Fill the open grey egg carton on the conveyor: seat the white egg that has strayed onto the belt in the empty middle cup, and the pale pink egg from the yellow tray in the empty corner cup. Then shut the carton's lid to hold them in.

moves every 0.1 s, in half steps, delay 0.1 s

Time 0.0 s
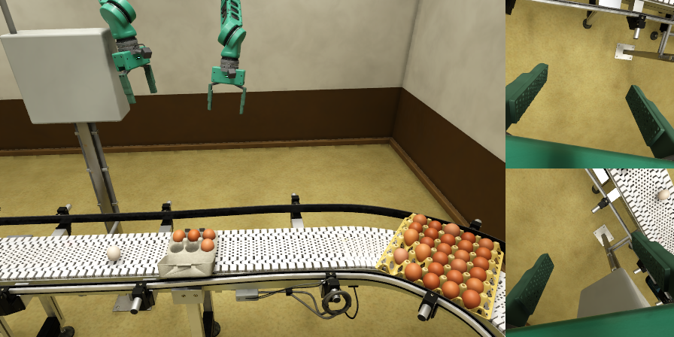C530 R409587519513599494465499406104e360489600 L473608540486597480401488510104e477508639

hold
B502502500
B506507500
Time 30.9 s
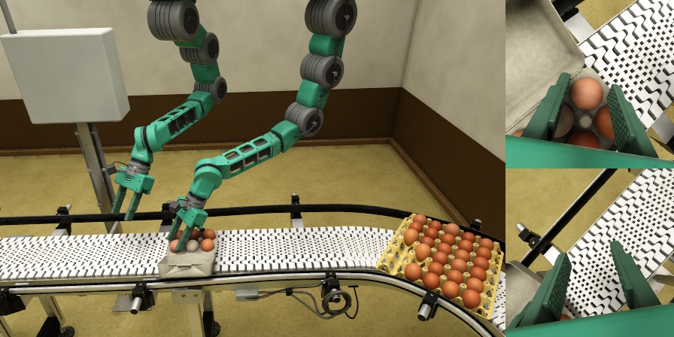C530 R398656448465579449417499555050e458595567 L434682446453580463438500578047e541608519

R504500497502500500464 L505460503
R506498489504498497500 L507438505
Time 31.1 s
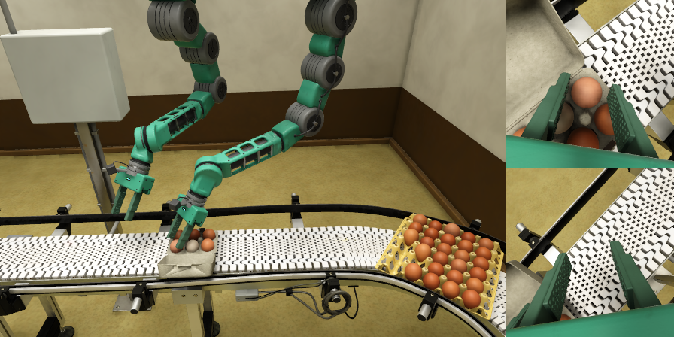C530 R398656448465579449417499555050e458595567 L434679446453580463438500578047e541608520

R516498475510494496500 L526428510500498500540
R526498461517488495500 L555432513500494500540
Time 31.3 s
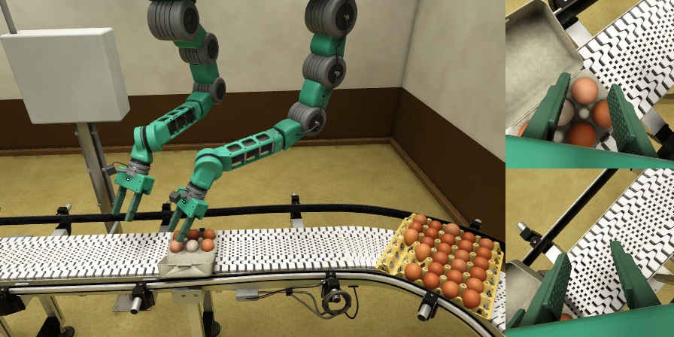C530 R399656447466580450416499555050e457596566 L435672447453580463438500578047e543609521

R536498449525484492500 L584446514500490500540
R543498442529482491500 L602462513500486500540
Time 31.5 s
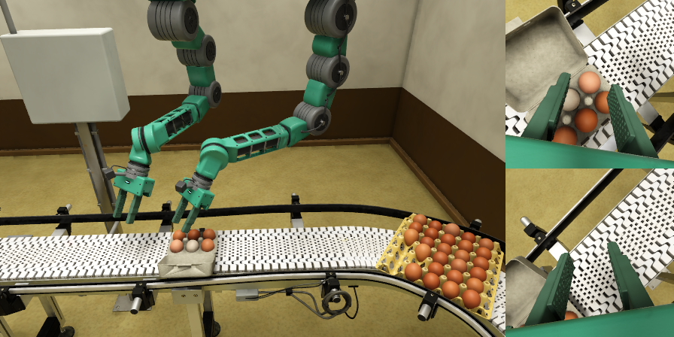C530 R402656442470584454414497550039e453598562 L442665449454580462436500577047e548609524

R544496436531482491500 L611472512498484500540e580506555
R544496438531480491500 L612476514498484500540e579500560
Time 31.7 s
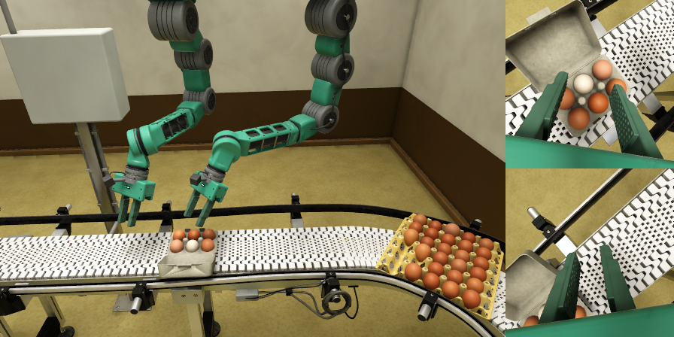C530 R407656436476589462410494544021e449602554 L453662450456580460432500573057e556610529

R547498439531480489500 L614476515498484500540e577492562
R548502445531480489500 L614476513500484500533e572482565
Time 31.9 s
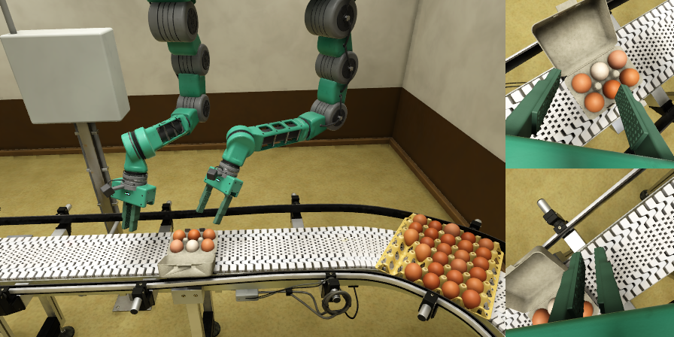C530 R411655430481594470407493537014e444605543 L464659452458580457428500569075e564610535

R549508451531480491500 L612480514500484500500e566478566
R551512455531480491500 L604480513500484500500e556476566
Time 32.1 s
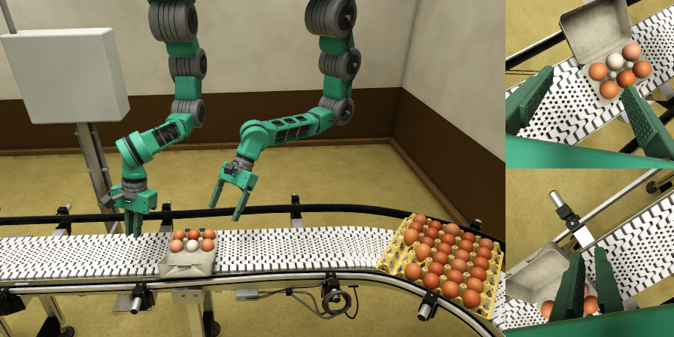C530 R416656424487597480405493529014e441606532 L476656453460580454424500565093e572609542

R559518456531482491500 L585484510498488500500e544476556
R568526456529482491500 L558488507498492500500e527482540
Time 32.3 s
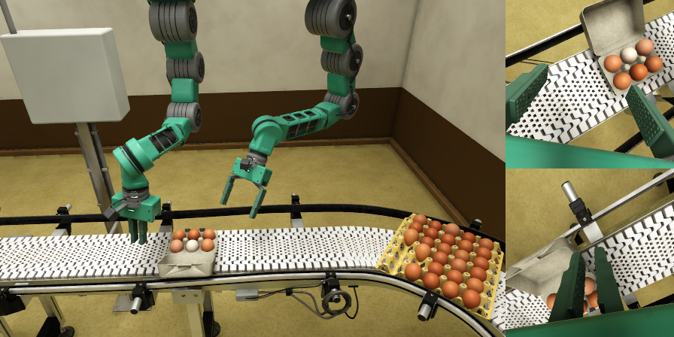C530 R422657419491599490403493522014e440605522 L487654455463579452421500561103e578606549

R576536457529480491500 L531494503500494500500e514490522
R581546464529480491500 L512498500e503496508
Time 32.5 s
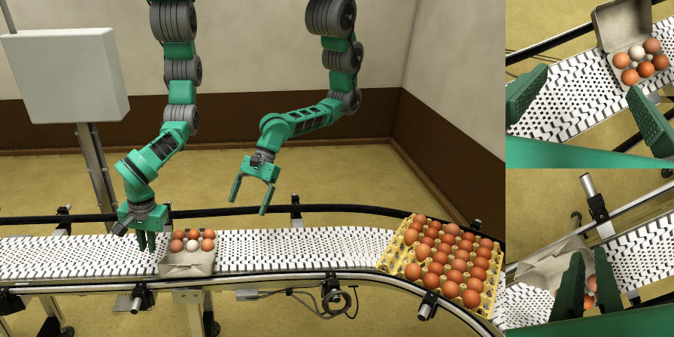C530 R430660415494600500401494514014e439603511 L492653456464579451420500559103e581604553

R581548472529482491500 L502500498500500500500e500500502
R576548479527484491500 Le500500500
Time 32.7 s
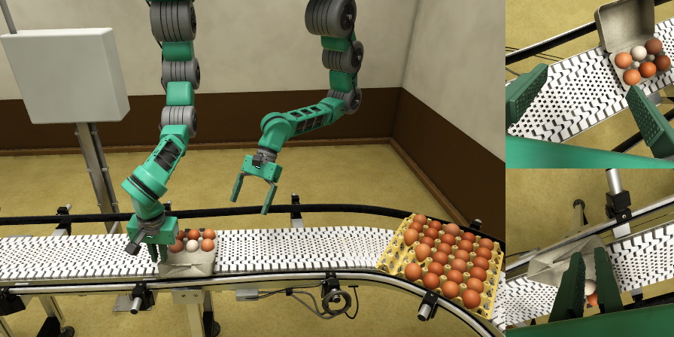C530 R438665411497599510400496507014e440601502 L492653456464579450419500558103e582603554

R560540486519488493500
R541528491511492494500
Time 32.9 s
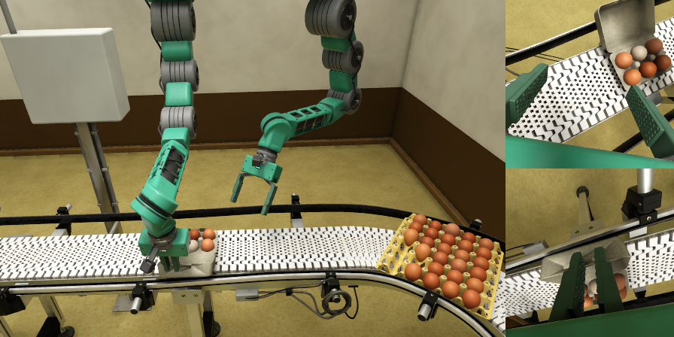C530 R446670409498598520400498501014e442599492 L493653455464579450419500559103e582603554

R520516497508496497500
L498500502
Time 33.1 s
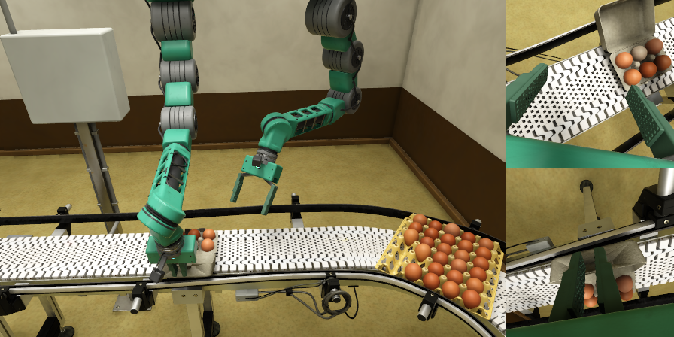C530 R449673408499597523400500498014e443597488 L493653456464579450419500559103e582603554

hold
R500500500
